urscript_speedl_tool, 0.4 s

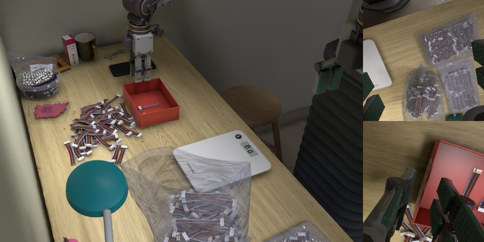R -126 665 1064, -5 100 -2, 40 0 -92, 30. L 283 393 519, 0 100 0, 42 0 -91, 112. Camera 1496, 0 63 78, 100 -1 0

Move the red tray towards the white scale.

speedl(in_tool([0.002, 0.007, 0.059, 0.00, 0.00, 0.02]), a=5) # right
rq_move(201) # right
speedl(in_tool([0.000, 0.000, 0.000, 0.00, 0.00, 0.00]), a=5) # left
rq_move(0) # left
